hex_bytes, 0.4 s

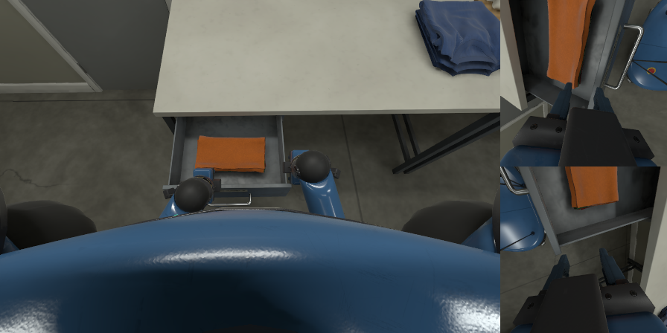R 140 674 256, 0 94 34, 0 -34 94, 59. L -128 682 218, 0 89 45, 0 45 -89, 44. Base. Head 0 69. Camera 1525, 0 93 36, 100 0 0

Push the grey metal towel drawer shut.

8008008008008008005EA80080080080080080088F56D5CC800800800
